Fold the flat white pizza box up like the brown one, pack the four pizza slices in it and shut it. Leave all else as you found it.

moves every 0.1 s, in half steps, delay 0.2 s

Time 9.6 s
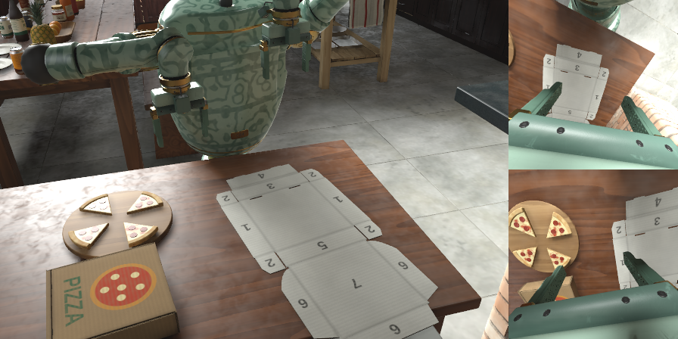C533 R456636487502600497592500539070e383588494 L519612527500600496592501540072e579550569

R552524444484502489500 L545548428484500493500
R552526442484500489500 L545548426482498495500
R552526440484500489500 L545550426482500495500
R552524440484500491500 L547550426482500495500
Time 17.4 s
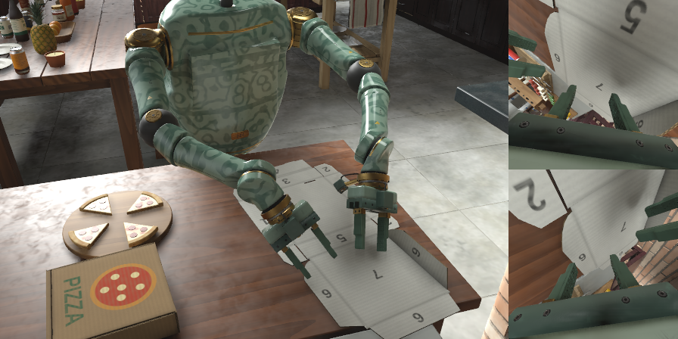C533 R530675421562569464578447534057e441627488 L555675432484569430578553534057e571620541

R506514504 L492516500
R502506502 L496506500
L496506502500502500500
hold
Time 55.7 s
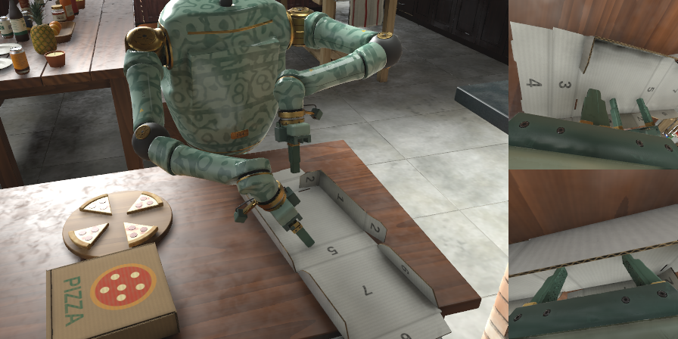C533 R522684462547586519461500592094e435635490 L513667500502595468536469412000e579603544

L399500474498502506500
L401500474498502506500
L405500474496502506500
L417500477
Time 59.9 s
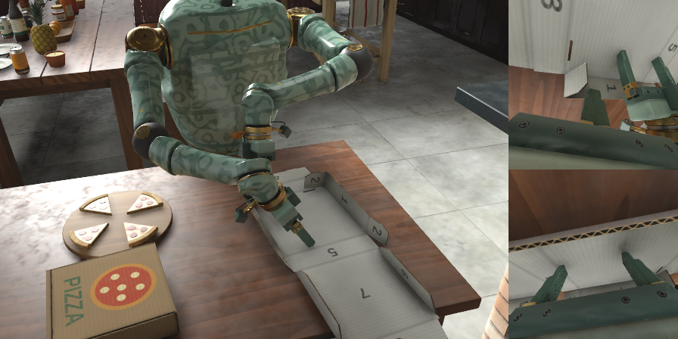C533 R523684462547586519462500592094e435635490 L493666483496594465536469412000e561605535

L450520488
L474534493
L498540500
L514538507
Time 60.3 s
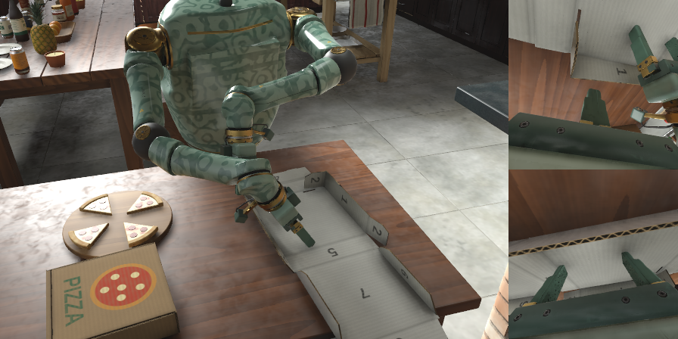C533 R523684462547586519462500592094e435635490 L485671481496594465536469412000e551608532

L526522511
L530504513
L524484513
L510466510
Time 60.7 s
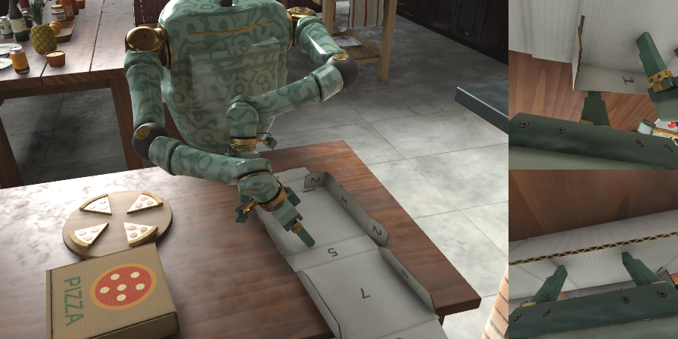C533 R523684462547586519462500592094e435635490 L489675483495593465536469412000e556611533

L501462514504500498500
L503468526506498498500
L510484554512498496500
L517496583518498495500
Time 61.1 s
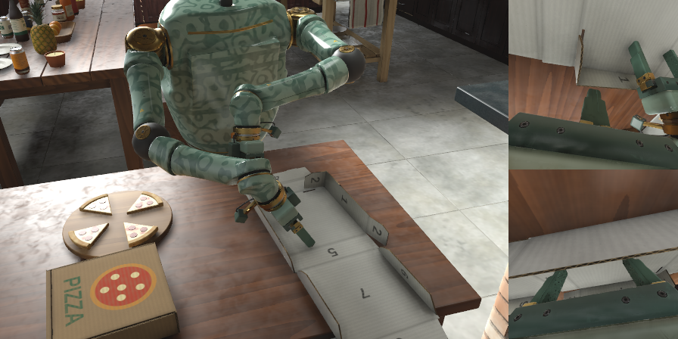C533 R523684462547586519462500592094e435635490 L490667487496594467537470412000e558605534

L520500597522496493500
L520502603524496493500
L516508605524498495500
L512514605522498497500
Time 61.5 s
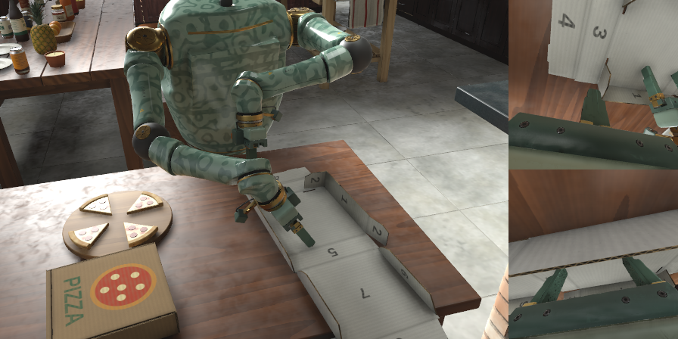C533 R523684462547586519462500592094e435635490 L494667508501598481537482409000e563599535

L504530600520498499500
L495544592518498503500
L491544578514500505500
L494534560510500502500
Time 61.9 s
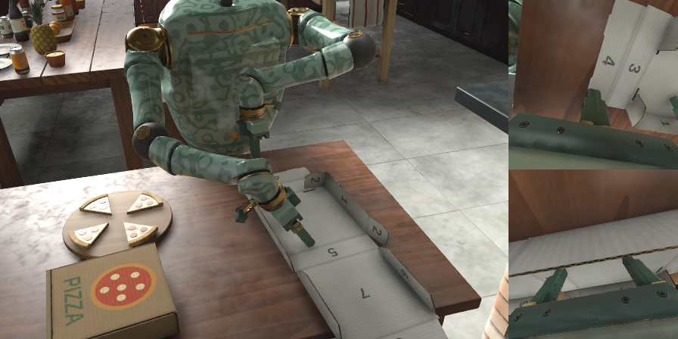C533 R523684462547586519462500592094e435635490 L495674532501600496538496408000e564600536

L497518532506500502500
hold
L500500500502500500500
L500500498
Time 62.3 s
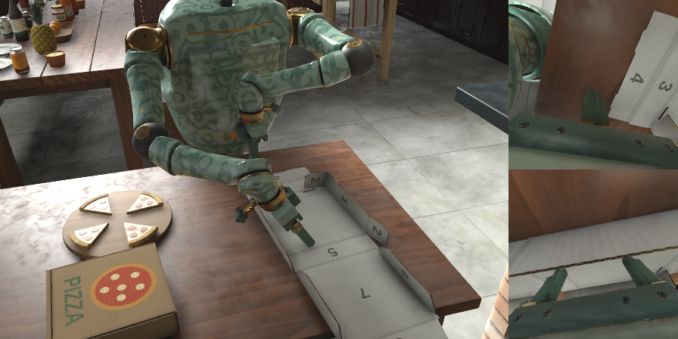C533 R523684462547586519462500592094e435635490 L494678538500600500538500408000e564603536

hold
L498500494498500500500
L489498468492502502500
R496520502 L478494439484504501500e486508493
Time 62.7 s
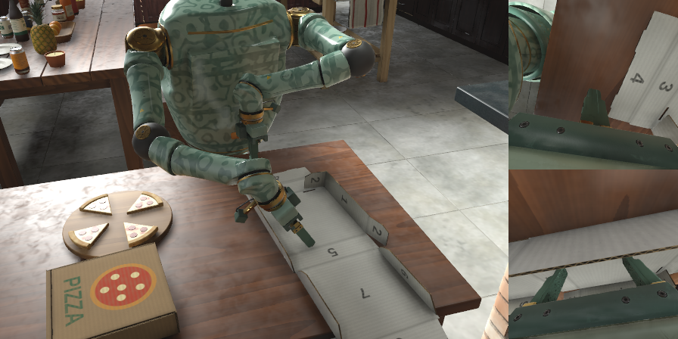C533 R523684462547586519462500592094e435635490 L494678538500600499538499408000e564603535

L471492419478506503500
R496522502 L468492405474508503500
L466492401474506503500
L466494401476504505500
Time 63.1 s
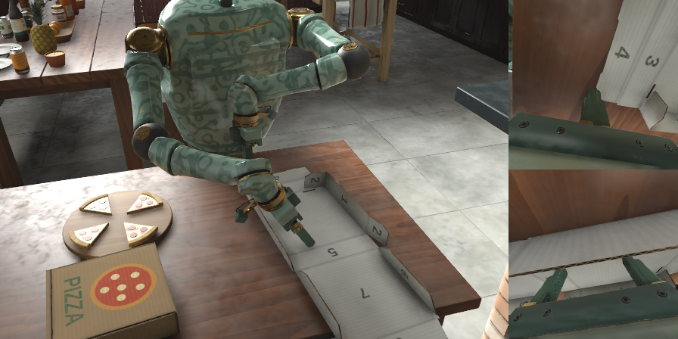C533 R523684462547586519462500592094e435635490 L488676521498599484534486407000e560605534

R496524502 L470496401478504505500
L478498405480504503500
L495500412486502501500
L515502421492500502500
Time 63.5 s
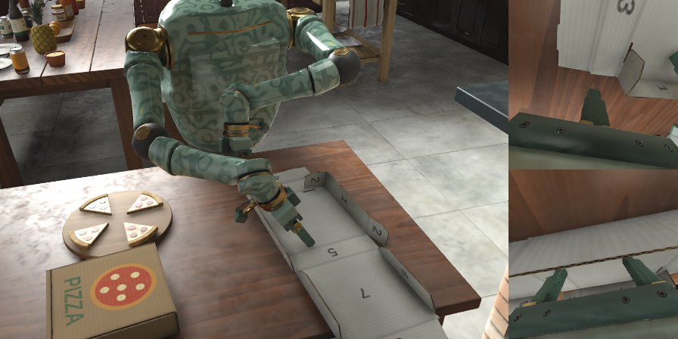C533 R523684462548586519462500592094e435635490 L482675500495595469532472410000e554608532

L528502441
L533502463
L536504487
L540504501
